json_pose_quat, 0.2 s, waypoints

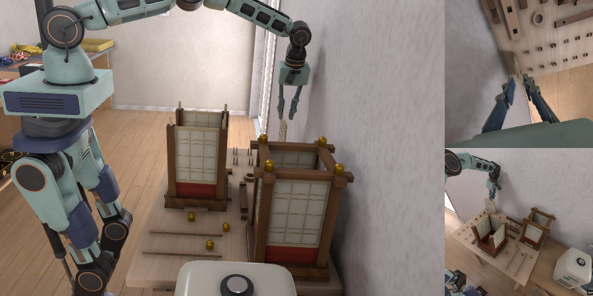R 696 189 210, 0 21 -98, -100 1 0, 24. Base. Camera 473 -1001 601, 0 91 -41, 100 2 4
{"arm": {"position": [0.696, 0.189, 0.210], "rotation": [0.074, -0.701, 0.706, 0.072], "gripper": 0.024}, "base": [0.000, 0.000, 0.000]}

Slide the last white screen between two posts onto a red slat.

{"arm": {"position": [0.697, 0.188, 0.211], "rotation": [0.077, -0.701, 0.705, 0.071]}, "base": [0.000, 0.001, 0.000]}
